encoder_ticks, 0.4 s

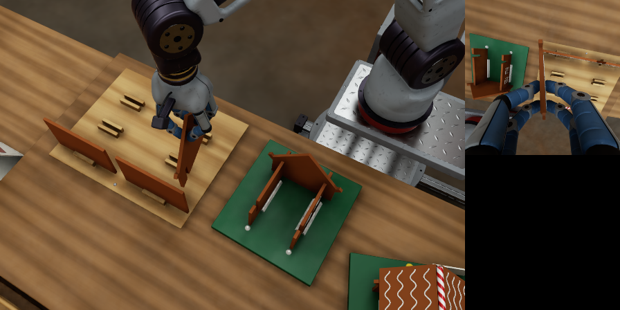R joints 37 16 99 0 66 41, 698 -303 241, -1 1 -100, 21 -98 -1, 1, tips 19 -8 146, 18 9 146, -18 9 145, -18 -7 146. Torso joints 384. Base. Camera 1021 -18 878, -42 -26 -87, -50 87 -1
2465,2226,3179,2047,2797,2517,1,19,-8,146,18,9,146,-18,9,145,-18,-7,146,384,0,0,2048

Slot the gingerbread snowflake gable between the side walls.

2358,2162,3255,2048,2789,2228,0,19,12,135,18,-23,127,-18,-20,129,-18,22,128,384,0,0,2048
